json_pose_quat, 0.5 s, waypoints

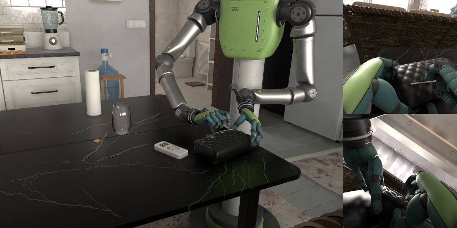R 504 107 810, 25 81 -53, 17 51 85, 28, tips 16 17 107, 16 77 108, 6 43 75, -10 40 66, -21 39 60. L 479 153 788, 69 -17 -70, -36 -93 -13, 96, tips 17 14 122, 22 -112 122, 4 -100 125, -12 -95 121, -28 -96 107. Camera 1508 502 1223, -80 -51 -31, -54 84 2
{"right": {"position": [0.504, 0.107, 0.810], "rotation": [0.071, 0.135, 0.865, 0.477], "gripper": 0.028, "thumb": [0.016, 0.017, 0.107], "index": [0.016, 0.077, 0.108], "middle": [0.006, 0.043, 0.075], "ring": [-0.010, 0.040, 0.066], "little": [-0.021, 0.039, 0.060]}, "left": {"position": [0.479, 0.153, 0.788], "rotation": [0.012, 0.902, -0.193, 0.387], "gripper": 0.096, "thumb": [0.017, 0.014, 0.122], "index": [0.022, -0.112, 0.122], "middle": [0.004, -0.100, 0.125], "ring": [-0.012, -0.095, 0.121], "little": [-0.028, -0.096, 0.107]}}

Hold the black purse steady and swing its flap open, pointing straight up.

{"right": {"position": [0.506, 0.111, 0.814], "gripper": 0.029, "thumb": [0.016, 0.016, 0.107], "middle": [0.007, 0.043, 0.074], "little": [-0.021, 0.038, 0.059]}, "left": {"position": [0.479, 0.151, 0.785], "rotation": [0.011, 0.902, -0.194, 0.386], "gripper": 0.089, "thumb": [0.010, -0.015, 0.124], "index": [0.019, -0.078, 0.129], "middle": [0.006, -0.078, 0.124]}}
